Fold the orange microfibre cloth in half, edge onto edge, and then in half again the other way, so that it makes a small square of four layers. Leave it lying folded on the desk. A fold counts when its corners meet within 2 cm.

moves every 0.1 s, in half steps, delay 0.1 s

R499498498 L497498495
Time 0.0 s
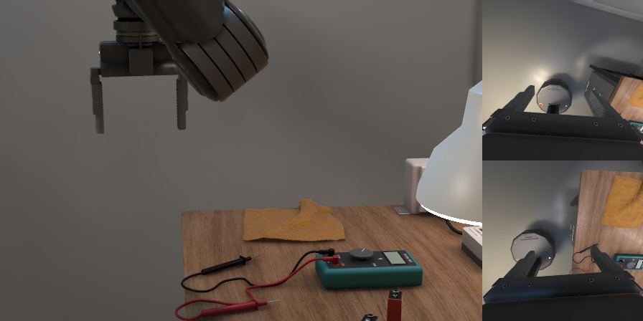C514 R463563544500600500598500522110e495526480 L374527587500600500598500522110e355497521

R513500506502500501500
R533504516504502501500
R557510527504502499500
R574512539506502500496 L501498498
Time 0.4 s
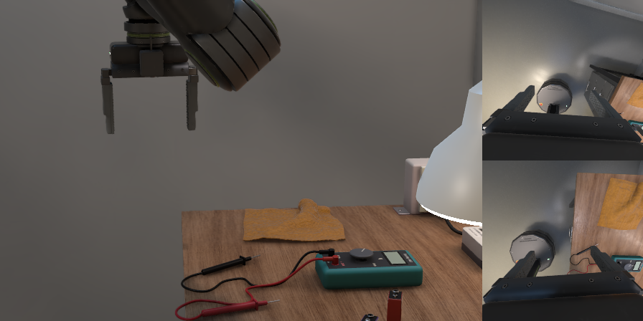C514 R471564548500600502598500521110e501521481 L374527587500600500598500522110e355497520

R581512543508504502500
R582512545510504503500
R582512545510502501500
R583512543509502498500
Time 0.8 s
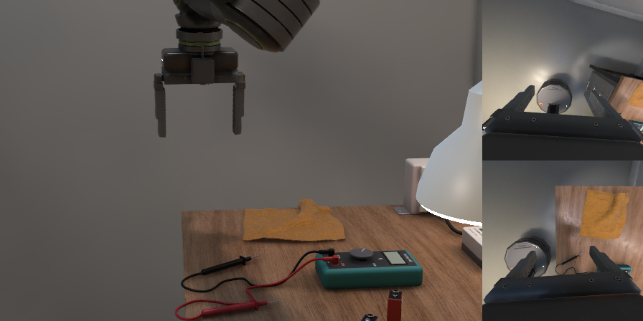C514 R489568558498600508598500518106e510510483 L374527587500600500598500522110e354497521

R583512543508504500500
R583512543508504500496
R582512545508504500500
R582512545508504500495
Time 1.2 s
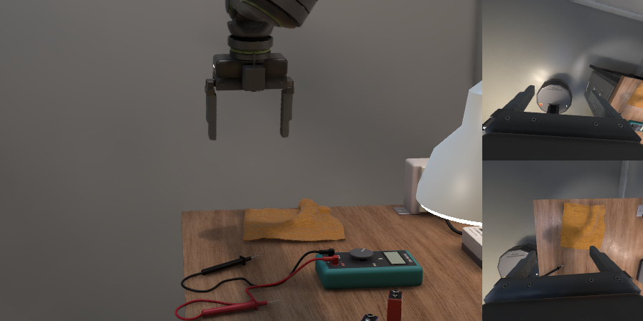C514 R508571569498599513599500516106e513505489 L374527587500600500598500522110e354497521

R583512543508502500500
R581512543508502500500
R568510537508502500500
R550508527506502500500
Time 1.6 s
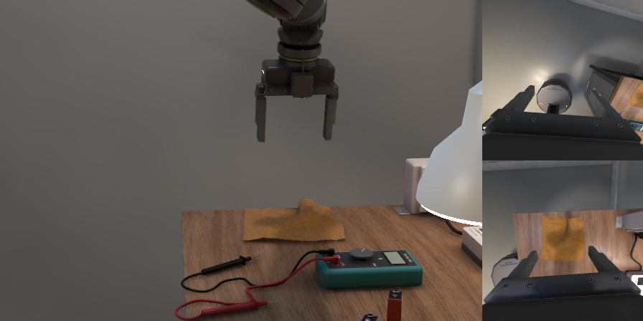C514 R526574579497598519599501514101e511504498 L374527587500600500598500522110e354497521

R529504515
R510500503
hold
hold
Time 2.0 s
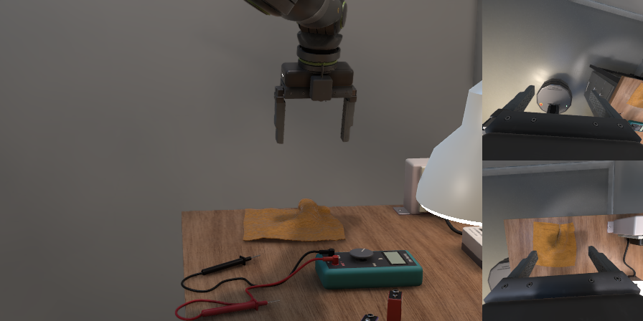C514 R530575581497598520599500513101e510504501 L374527587500600500598500522110e354497521

hold
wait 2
R497494497
hold
hold
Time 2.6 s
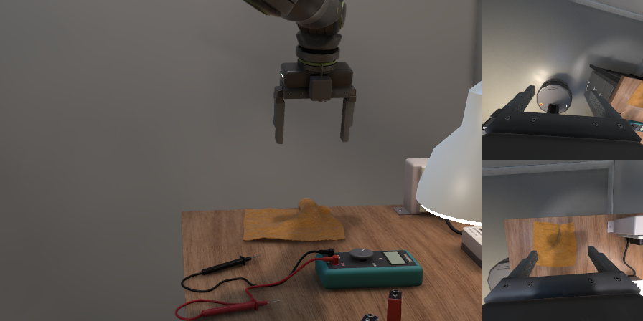C514 R530575581497598520599500513101e510503501 L374527587500600500598500522110e354497521

hold
hold
L497502495
R497494497e501506502 L497508495e499504504
Re504510501 L499514496e499510504
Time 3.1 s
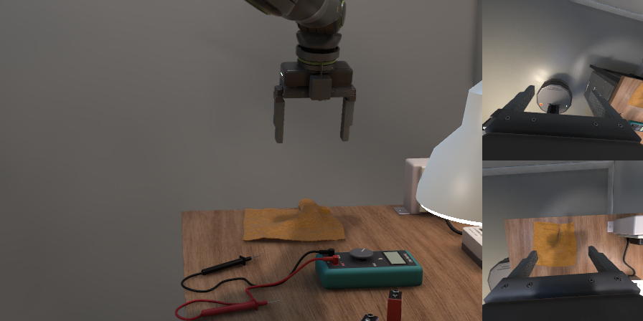C514 R530575581497598520599500513101e510504501 L374528587500600500598500522110e354498520

Re506512502 L499516498e498512506
Re506514502 L499520498e499516504
Re508516500 L497526495e499524502
Re508516500 L497530495e499526504
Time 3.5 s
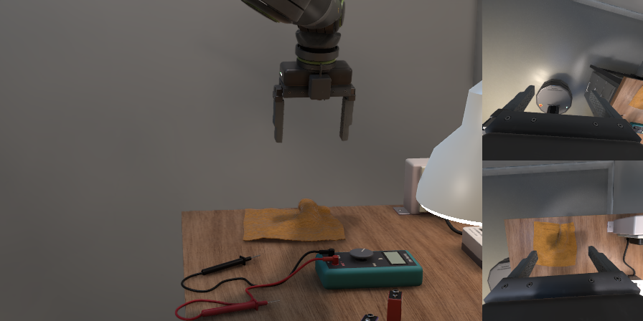C514 R530575581497598520599500513101e513506499 L374533587500600500598500522110e354504520

Re510518501 L499534498e499528504
Re510518501 L499538498e499532504
Re510520501 L497538495e499534504
Re510518501 L497540495e499536504
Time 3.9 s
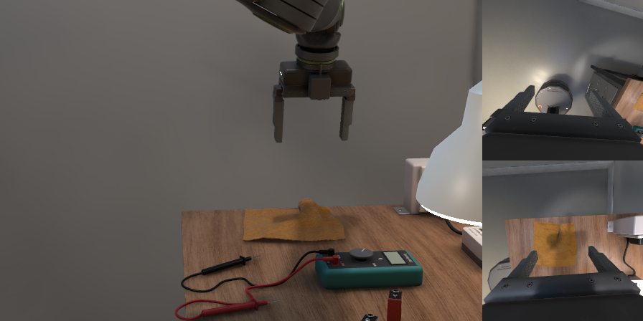C514 R530575581497598520599500513101e516510498 L374542587500600500598500522110e354512520

Re510520501 L499540498e499536504
Re510518503 L499540498e499536504
Re510518503 L499538498e499534504
Re508518502 L497536495e499534504
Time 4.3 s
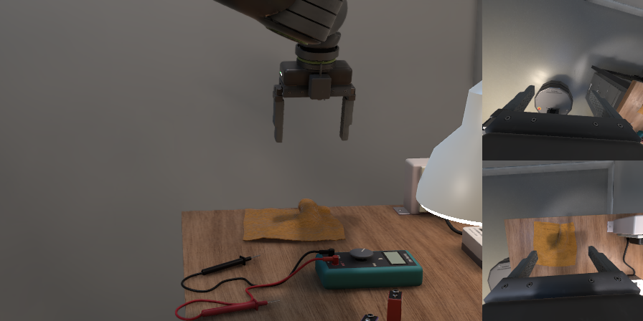C514 R530574581497598520599500513101e519513497 L374551587500600500598500522110e354521521

Re507516504 L497534495e499532504
R499498496e505516504 L499532496e499528504
Re503516503 L499526498e499522504
Re503514505 L499522498e499518504
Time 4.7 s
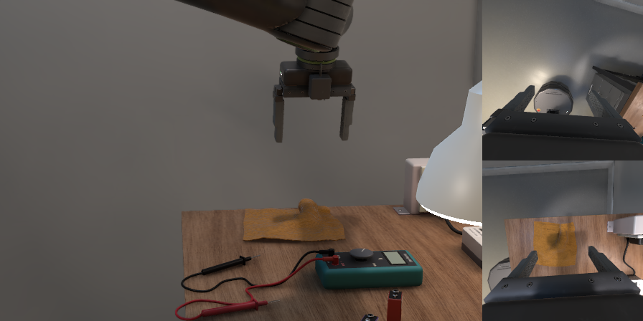C514 R530575581497598520599500513101e522515496 L374558587500600500598500522110e354529521

Re501512504 L497518497e499514504
R499498498 L497514495e499510502
L499508496e499502502
hold
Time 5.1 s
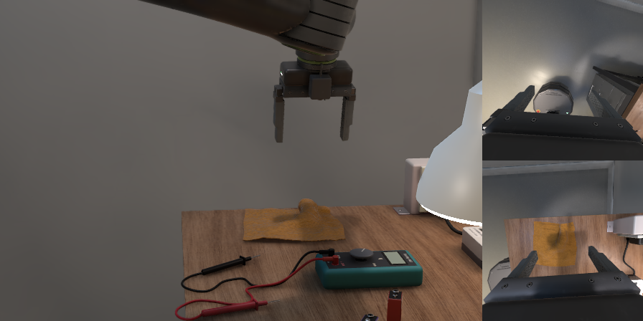C514 R530575581497598520599500513101e522516496 L374562587500600500598500522110e354532520

L499498498
hold
hold
R498500499502502499490
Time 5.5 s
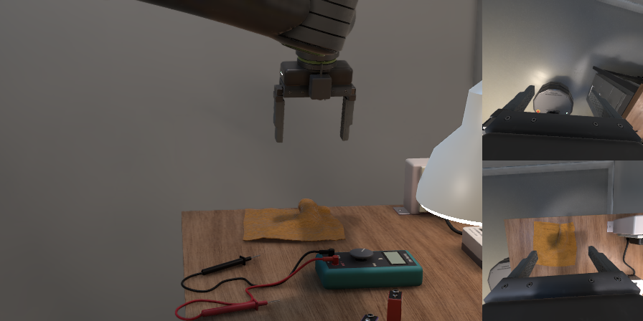C514 R530575581497598520599500513101e522516496 L374562587500600500598500522110e354532521

R498514508504504499500
R499530518506504500476
R499546531510506501500
R497556539513510500481
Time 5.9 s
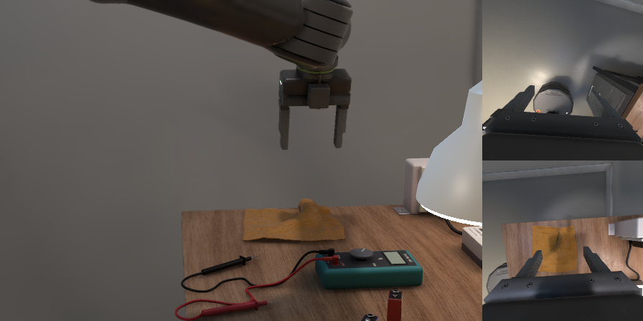C514 R530581585497597525600500510077e519523499 L374562587500600500598500522110e354532521

R498558541513510500500
R499556539513510500492
R497546532510508501500
R498530522506506500500
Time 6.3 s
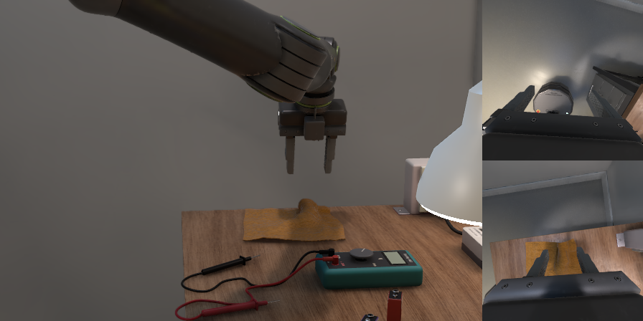C514 R530594594499594533600500503055e512533505 L374562587500600500598500522110e354532521

R499512510
R498502499
hold
hold
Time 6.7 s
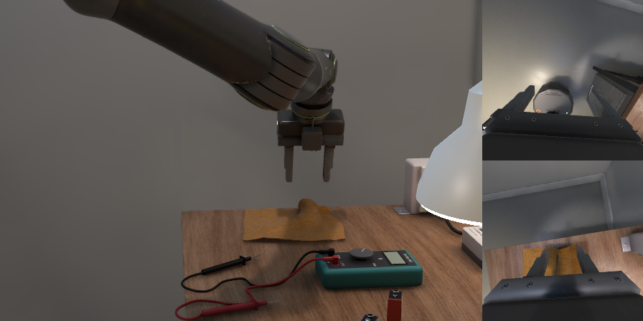C514 R530596596500594534600500501055e510534507 L374562587500600500598500522110e354532521

hold
hold
R499496496
R499496496502500501500
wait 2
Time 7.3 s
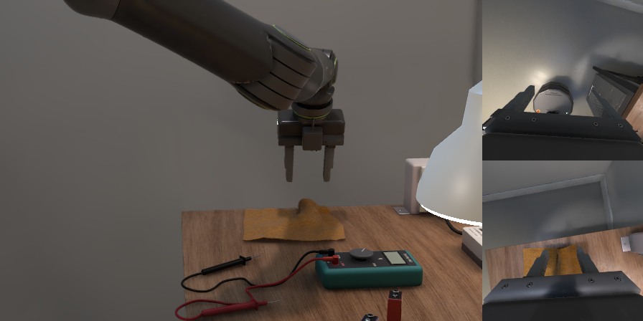C514 R530596596499594535600500501055e510534506 L374562587500600500598500522110e354532521

hold
R496522505500498500500
R494546513499494498500
R493552510
R497546503
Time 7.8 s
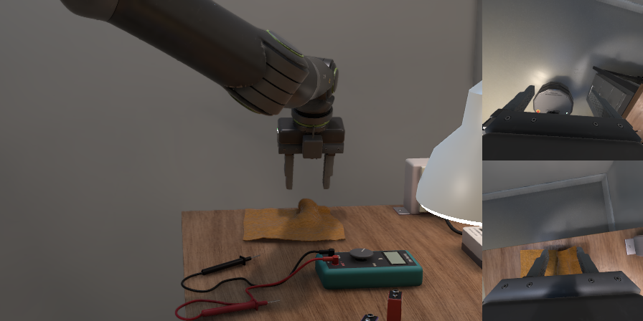C514 R529603598499594534600499504055e505538511 L374562587500600500598500522110e354532521

R499532498
R497516495
R499506496
R499506496
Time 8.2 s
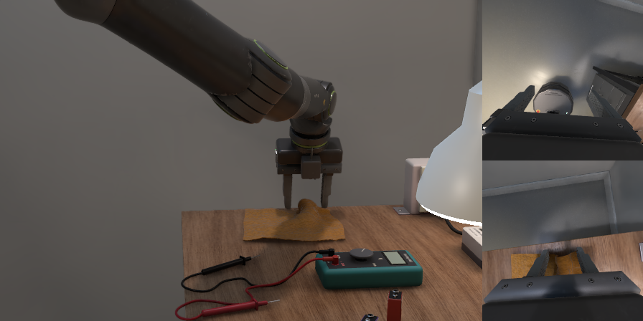C514 R529610598499594534600499504055e503539513 L374562587500600500598500522110e355532521

R497504497
R497502497
R497502497
hold
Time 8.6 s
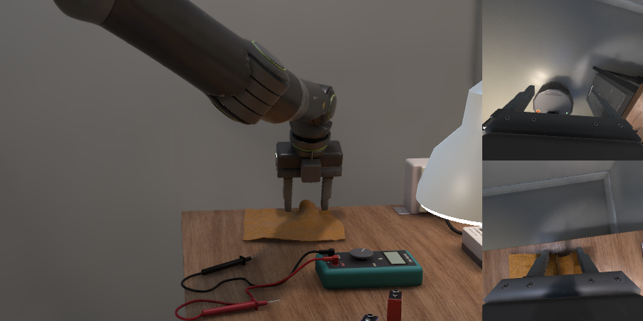C514 R530610598499594534600499504055e502540514 L374562587500600500598500522110e355532521

hold
R499502498500500500514
R501502496500500500529
R505502497
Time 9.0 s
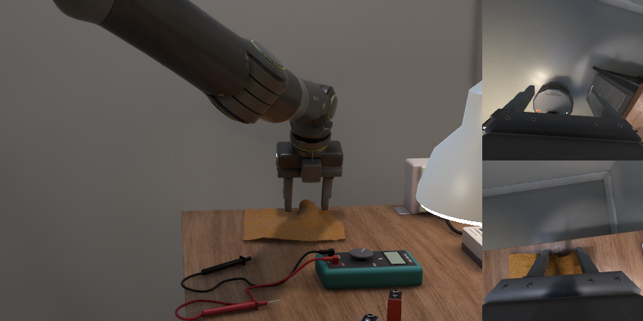C514 R530610598499594534600500504055e502539514 L374562587500600500598500522110e354532521

R509502497500500500540
R512502495500500500540
R509502497500500500530
R509502497
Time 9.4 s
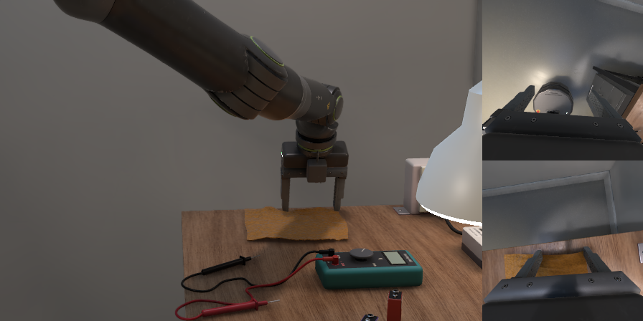C514 R532611598498594534600500505095e502538516 L374562587500600500598500522110e355532521

R507500496
R506496495
R501482496501502498500
R502442494501504498500
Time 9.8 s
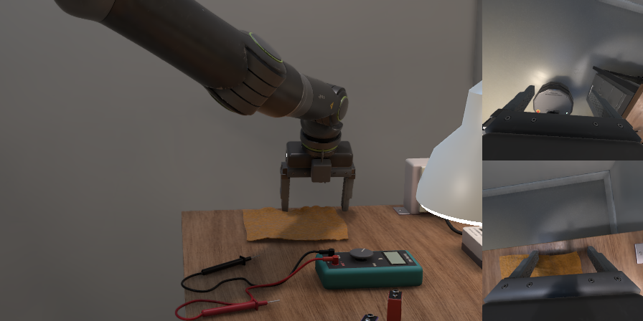C514 R534610599498594534600500504098e502537516 L374562587500600500598500522110e354532521

R498404491500510500488 L497498495
R491402483498530501500
R485422475495552503477
R483444472494560505500
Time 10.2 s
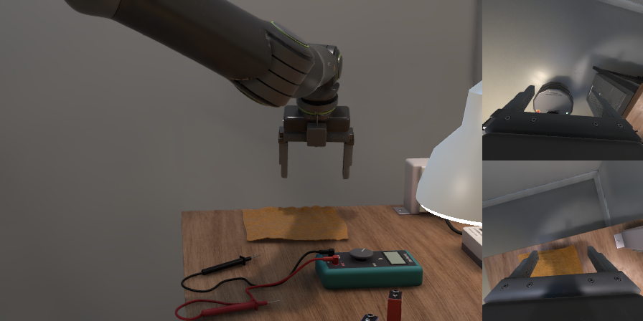C514 R532591595505595532598501482088e512532507 L374562587500600500598500522110e354532520

R485462473496562505475
R485474473496562505500
R484480470496562505489
R484484470496562505500
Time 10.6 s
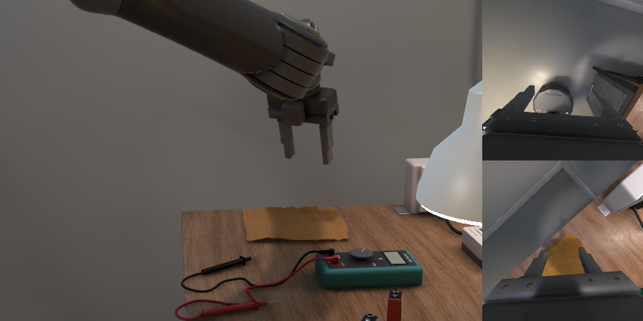C514 R529585590516596524579502439052e514530503 L374562587500600500598500522110e354532521

R482486470494562505489
R482488470494562505500
R482490470497562503489
R482494470497562503500
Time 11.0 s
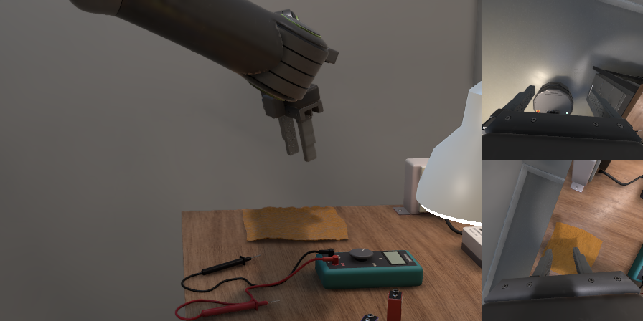C514 R526583584521597512542502409030e514531503 L374562587500600500598500522110e354532521

R482496470494560505494
R484496476496548505500
R489498482497534503500
R493498489498518501500
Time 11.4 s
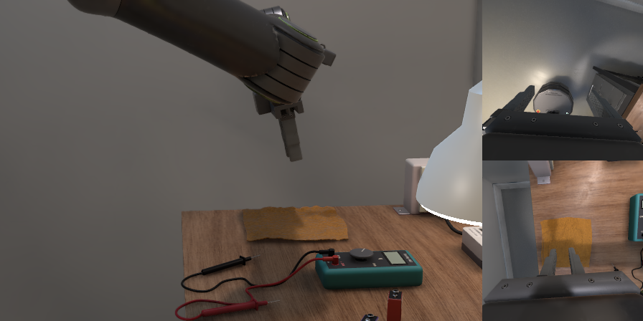C514 R523582579521598501507499400024e513532505 L374562587500600500598500522110e354532521

R497498495500506500500
hold
hold
R499510518501498504500
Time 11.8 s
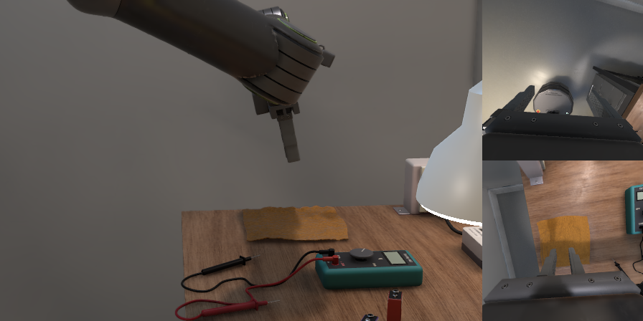C514 R522582579521598500504499400024e512532505 L374562587500600500598500522110e354532521

R499526539502498509500
R498544556500500513500
R499558560500500513500
R498572548501500511500
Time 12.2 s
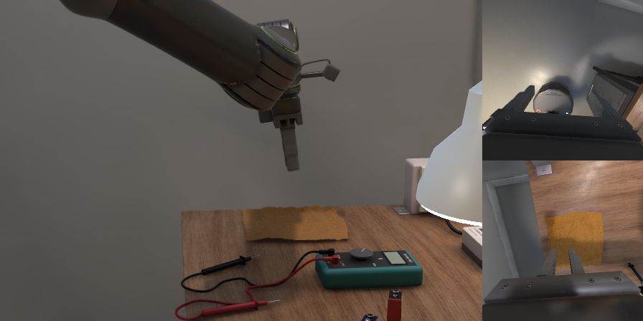C514 R523592590512599500504500400024e502536517 L374562587500600500598500522110e354532521

R498580529500500506500
R498568512
R498550501
R499532496
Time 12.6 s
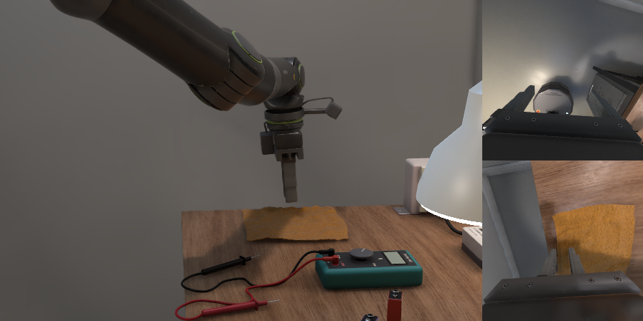C514 R523608595509600500504499400024e493537527 L374562587500600500598500522110e355532520

R497520495
R499512496
R499506496
R497500495
